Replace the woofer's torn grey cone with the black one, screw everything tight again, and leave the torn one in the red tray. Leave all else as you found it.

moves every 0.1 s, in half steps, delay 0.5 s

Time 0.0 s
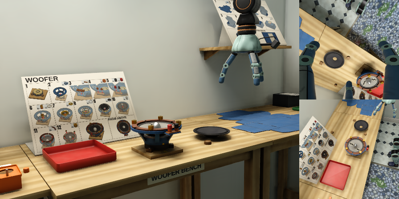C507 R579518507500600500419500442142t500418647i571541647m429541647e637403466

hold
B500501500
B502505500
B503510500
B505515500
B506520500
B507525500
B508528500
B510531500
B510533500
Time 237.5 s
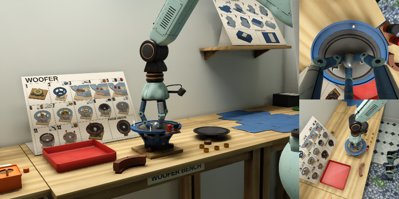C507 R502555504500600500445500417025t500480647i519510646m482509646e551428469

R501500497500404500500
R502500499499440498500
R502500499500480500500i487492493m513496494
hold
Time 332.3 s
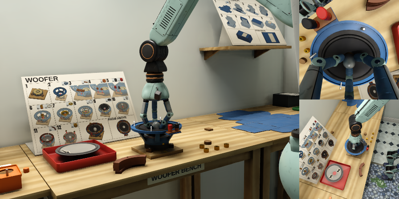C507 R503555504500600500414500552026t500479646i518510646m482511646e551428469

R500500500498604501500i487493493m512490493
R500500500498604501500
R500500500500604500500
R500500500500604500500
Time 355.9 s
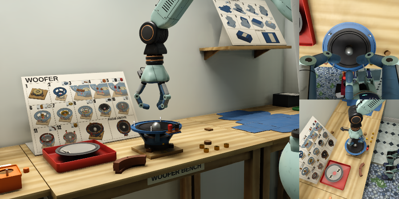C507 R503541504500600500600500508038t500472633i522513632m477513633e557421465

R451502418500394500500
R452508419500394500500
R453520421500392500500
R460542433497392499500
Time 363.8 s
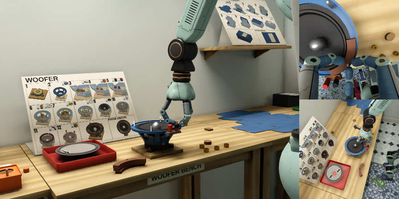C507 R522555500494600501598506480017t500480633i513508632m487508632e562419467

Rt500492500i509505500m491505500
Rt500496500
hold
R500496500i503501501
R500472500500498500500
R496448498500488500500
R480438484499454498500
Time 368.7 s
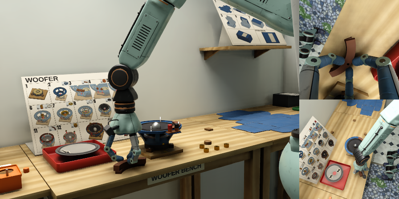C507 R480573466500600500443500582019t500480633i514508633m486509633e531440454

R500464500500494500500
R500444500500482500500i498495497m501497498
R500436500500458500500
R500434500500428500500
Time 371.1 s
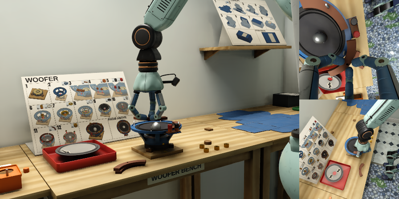C507 R497545481500600500478500402017t500480633i512508633m487508632e553419456

R500512500
R500514500
R500514500
R500512500
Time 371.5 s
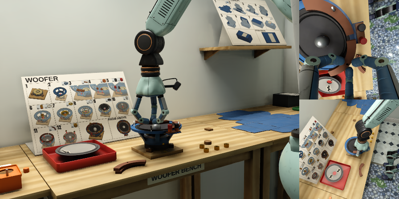C507 R499549484500600500482500402017t500480633i512508633m487508632e552421459

R500512500
R500514500
hold
hold
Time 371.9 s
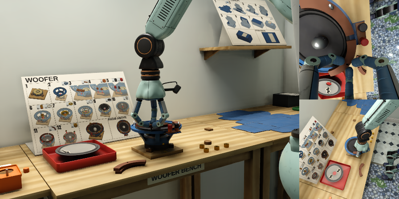C507 R499552484500600500482500402017t500480633i512508633m487508632e551423459

hold
Rt500504498i499496499m500498500
Rt500501499i500499499m500499500
Rt500499500i501501500m499501500
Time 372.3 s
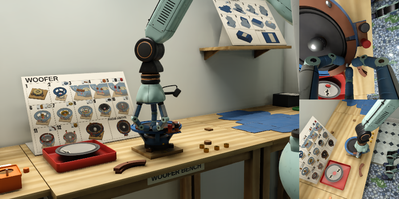C507 R499555484500600500482500402017t500480633i512508633m487508632e549424460

Rt500496500i503502500m497502500
Rt500495500i505503500m495503500
Rt500492500i510505500m492504500
Rt500496500i509504500m493504501
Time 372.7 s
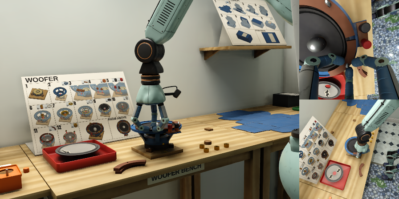C507 R499555484500600500482500402017t500480633i512508633m487508632e549424460

hold
R500496500t500501500
R500474500500502500500
R499452498500510500500m499500500
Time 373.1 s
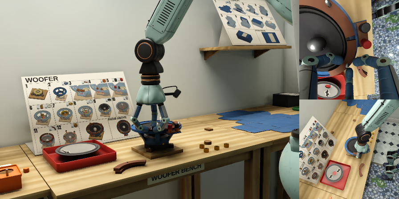C507 R499555484500600500482500402025t500476633i515510633m484510632e549424460

R494442494500544500500
R487446487500580500500
R472462475499594498500
R458480463497596499500
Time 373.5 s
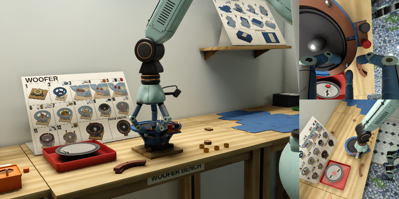C507 R499554484500600500482500402037t500473633i523514633m478513633e549424460

R452494454498596501500
R452504454500598500500
R455518458500598500500
R459532462498598501500
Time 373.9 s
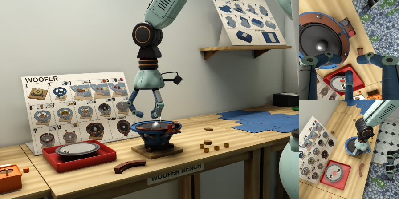C507 R497542482500600500443500417037t500473633i523514633m477513633e554419456

R470546471499596503500
R479558482501598502500
R489562490498598501500
R494564494498592501500
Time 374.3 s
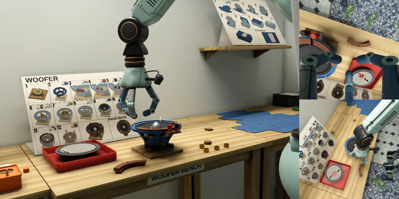C507 R486542472501600500403501477037t500473633i523514633m477513633e550420452

R496564498501568502500
R499560498501542502500
R502538499
R501514502500504500500
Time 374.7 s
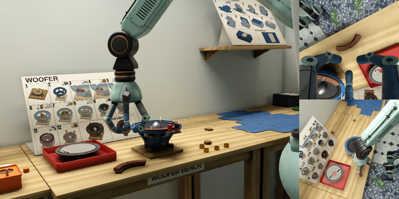C507 R480553467500600500413500549037t500473633i523514633m477513633e542427451

hold
hold
R500522500
R499542498500498500500
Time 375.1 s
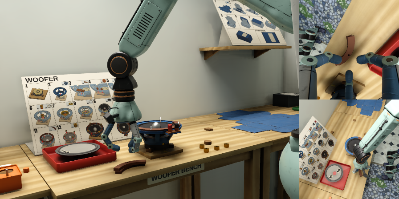C507 R480566466500600500443500582037t500473633i523514633m477513633e535435453

R497542499
R500530500
R500516500
hold
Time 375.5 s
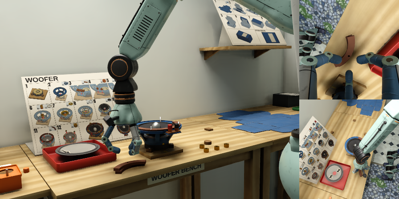C507 R480567466500600500443500582037t500473633i523514633m477513633e534436453

R500500500
hold
Rt500505500i496497500m504498500
hold
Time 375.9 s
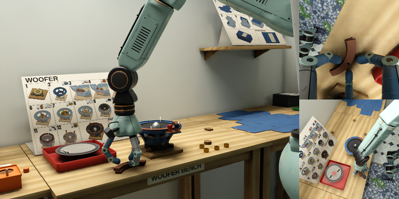C507 R480575466501600500442500582037t500473633i523514633m477513633e531441454

Rt500505500i496497500m504498500
Rt500503500i496497500m504497500
Rt500503500i496498500m504497500
Rt500503500i495498500m504497500
Rt500504500i495498500m505498500
Rt500499500i495497500m501500500
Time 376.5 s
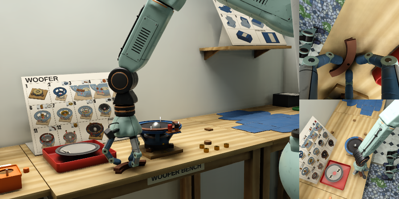C507 R480575466500600500442500582031t500477633i520512633m479512633e531442454

Rt500501498i499498498m502499498
Rt500503497i497497496m504497496
Rm504497497
Rt500504498i497497498
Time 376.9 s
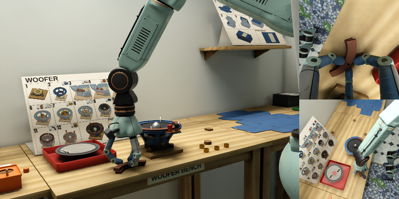C507 R480575466500600500442500582022t500480633i516509633m484509633e531442454

Ri498497499
Rm502497499
Ri499496499
R500498500
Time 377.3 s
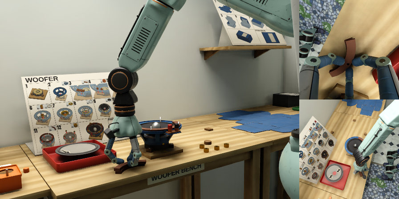C507 R480575466500600500442500582019t500481632i513508632m486509632e531442454

R500490500
R500474500
R500448500500502500500
R500424500500508500500
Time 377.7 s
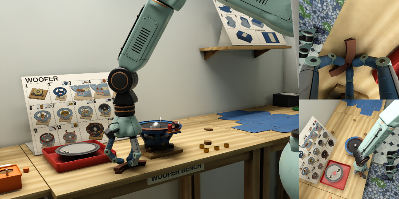C507 R480575466500600500442500582017t500481632i512509632m487509631e531442454

R502406503500518500500
R506396510500526500500m501496498
R516402533500530500500
R527420558499532498500
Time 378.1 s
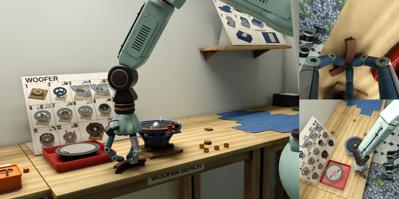C507 R480573466500600500442500582017t500481632i513508632m487509632e532440454

R539450584499532498500
R544478597500530500500
R547494605500532500500
R546498603502530499500
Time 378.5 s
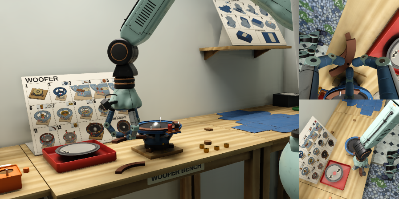C507 R480553467500600500453500588017t500481632i513508632m487509632e541428452

R546500603502530499500
R546500603502530499500
R549504604500530500500
R545508599500530500500
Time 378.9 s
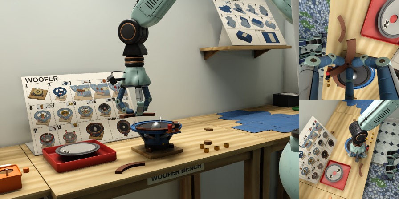C507 R488541484500600500475500597017t500480633i512508632m487508632e550422457

R539518584502528499500
R526526560502520499500
R513520532502512499500
R505508511
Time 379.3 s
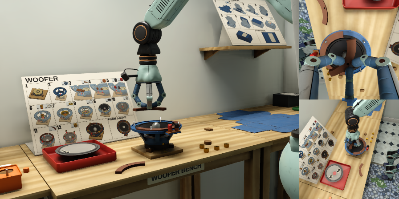C507 R498540507500600500498500600017t500480633i512508632m487508632e555424467

hold
hold
R496510486504498500500
R495518477507498500500
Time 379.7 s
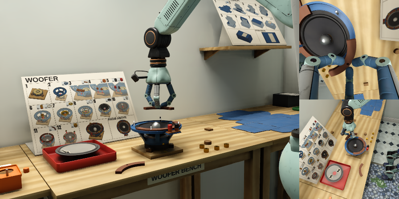C507 R506544526500600499518501598017t500480633i512508632m487508632e557429476

R497518483504498500500
R499514494
R500512500
R500512500
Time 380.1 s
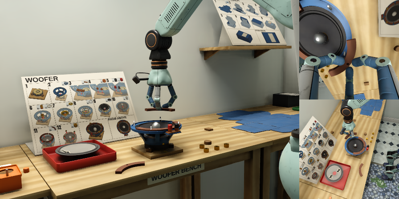C507 R507545527500600500520500598017t500480633i512508632m487508632e557430477

R500512500
R500514500
R500514500
R500514500i500496499m500496499
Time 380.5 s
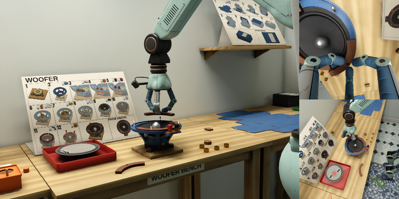C507 R506549524500600503519497598017t500480633i512508632m487508632e555430476

R500514500
R502514499
hold
hold
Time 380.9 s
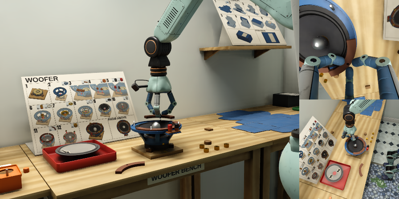C507 R506551524501600503519497598017t500480633i512508632m487508632e554431476

hold
Rt500502499i500498500m500498500
Rt500499500i500500499m501500500
Rt500498500i502501500m498501500
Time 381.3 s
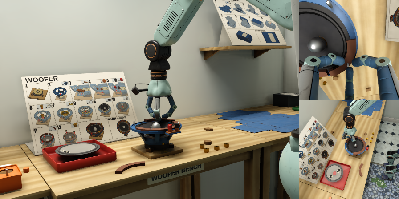C507 R506555524501600503519497598017t500480633i512508632m487508632e554433477

Rt500495500i504502500m496502500
Rt500492500i510505500m491505500
Rt500495500m492504500
hold
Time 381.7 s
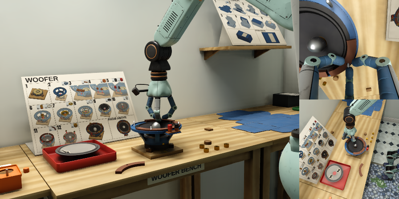C507 R507555524501600503519497598017t500480633i513508632m487508632e554433477

Ri503501501
Rm498500501
hold
R500486500
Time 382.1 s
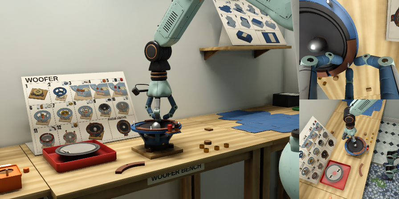C507 R507555524501600503519497598030t500474633i518511632m482511632e554433477

R500458500500498500500
R491438482500490500500
R477436453500476500500
R464454424499466498500
R456478403497464499500
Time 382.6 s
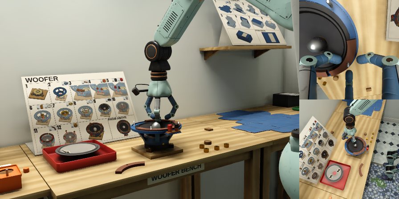C507 R507555524501600503519497598037t500473633i523513633m477513633e554433477

R449494393497464499500
R448500391497464499500
R448500391497464499500
R450502394498464501500
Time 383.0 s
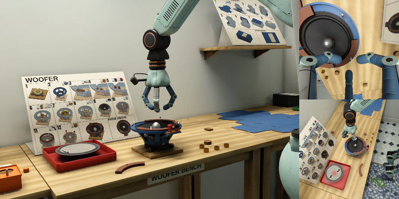C507 R504543519500600503510497599037t500473633i523513633m477513633e556426472

R452514398497464499500
R455534401497464499500
R463564422497464499500
R476594451497464499500
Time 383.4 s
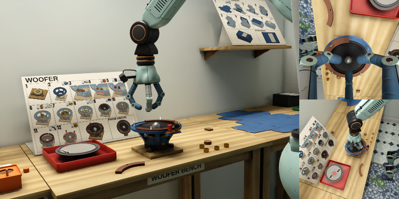C507 R494541496500600502482498598037t500473633i523513633m477513633e553422461

R488604477498470501500
R496592493498482501500
R500566500498490501500
R501530502
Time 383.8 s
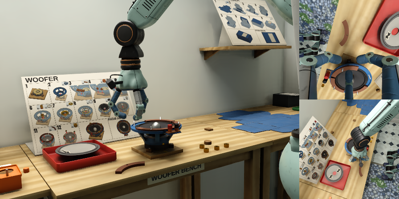C507 R483544473500600502456499590037t500473633i523513633m477513633e546423453

hold
hold
hold
R497522502500492500500
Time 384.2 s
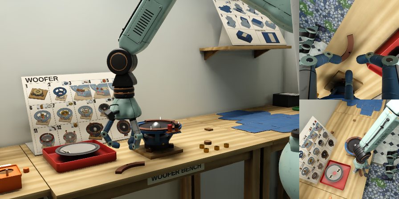C507 R480565466501600500437500578037t500473633i523513633m477513633e535435453

R495544503500488500500
R497544502500492500500
R498530501
R500516500
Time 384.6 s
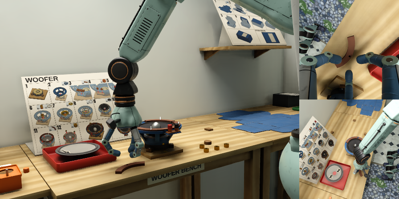C507 R480568466500600500436500577037t500473633i523513633m477513633e534437454

hold
hold
Rt500506500i495497500m505498500
hold
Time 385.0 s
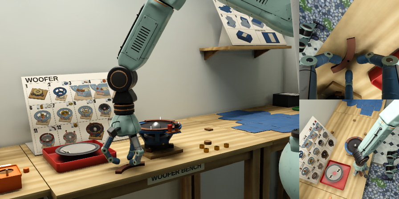C507 R479575467500600500432500573037t500473633i523513633m477513633e530442455

Rm505498500
Rt500503500i495497500m505497500
Rt500503500i495497500m505497500
Rt500503500i495497500m505497500
Rt500504500i495497500m505497500
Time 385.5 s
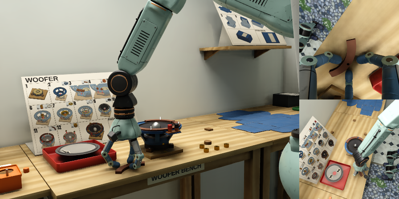C507 R479577467500600500432500573035t500474633i522513633m478512633e530443455

Rt500500499i498499498m502499498
Rt500502497i496497496m504497496
hold
Rt500505498i497497498m503496498
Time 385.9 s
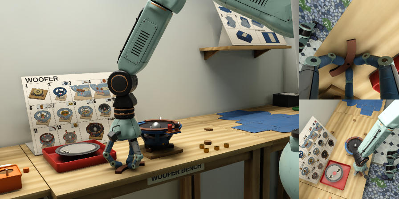C507 R479577467500600500432500573022t500480633i516509633m484509633e530443455

hold
Ri498496499
Rt500504498
R500502500
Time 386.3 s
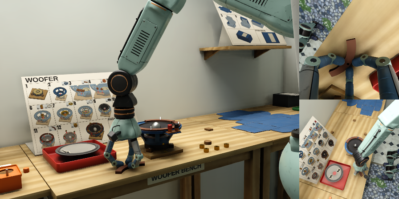C507 R479577467500600500432500573017t500480632i513508632m487508632e530443455

R500500500
R500490500
R500472500500498500500
R500444500500494500500
R502420499500490500500i499496498m501496498
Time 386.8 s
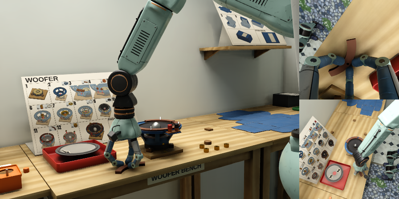C507 R479577467500600500432500573017t500480633i512508632m488508632e530443455

R501400502500482500500
R500390512500472500500
R502400537499468498500
R501414566499468498500
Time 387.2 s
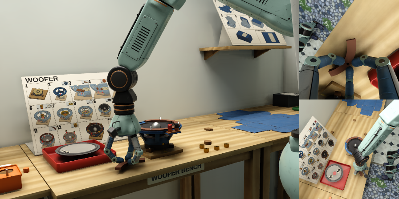C507 R479573467500600500431500572016t500480633i512508632m488508632e531441454

R499446593499468498500
R500476609502468499500
R499494619502468499500
R498504614500470500500
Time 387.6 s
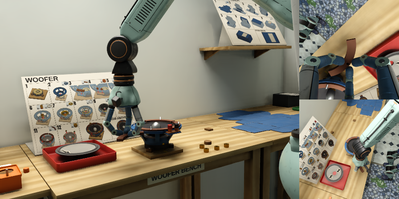C507 R479551468499600500420499560017t500480633i512508632m488508632e540429452

R500520594500474500500
R500528571502478499500
R500520538503488501500
R500508512503496501500
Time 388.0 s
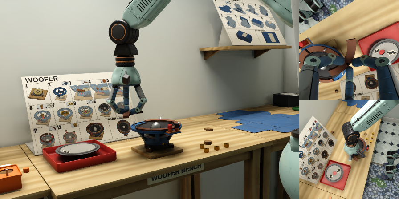C507 R479541490500600500408500538016t500480633i512508632m488508632e545427458

hold
hold
R511510498499500491500t500505497i500496499m500496499
R521520496497498483500
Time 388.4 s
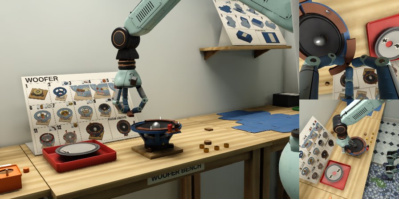C507 R479545508500600499402501521016t500480633i512508632m488508632e543436468

R514520496497498488500
R505516497
R502514499
R500512500
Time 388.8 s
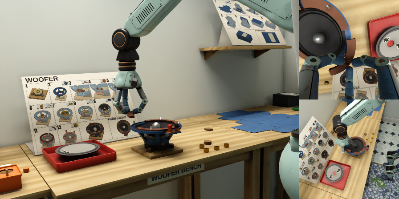C507 R480545509501600500402501520016t500480633i512508632m488508632e543436469

R500512500
R500514500
R500514500501500502500
R500512500500500504500
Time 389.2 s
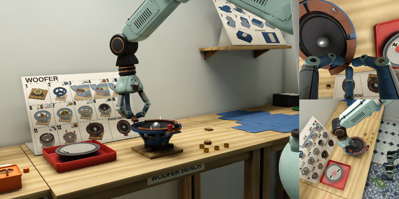C507 R483549508508600498402508519016t500480633i512508632m488508632e541440470

R502512499501500506500
R503512501501500506500
R500506500500500504500
R500502500
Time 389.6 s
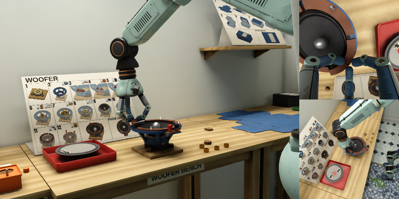C507 R483552508508600498402508519016t500480633i512508632m488508632e540441471

hold
hold
Rt500504497i500497499m500497499
Rt500501499i500499500m500499500
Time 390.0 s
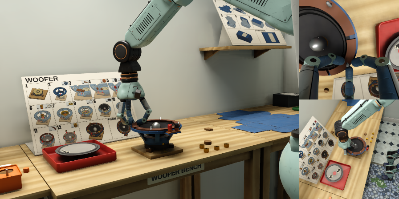C507 R483555508504600499402504519017t500480633i512508632m488508632e541441471

Rt500499500i501501500m499501500
Rt500497500i503502500m497502500
Rt500494500i505503500m495503500
Rt500493500i510505500m491505500
Rt500496500m492504500
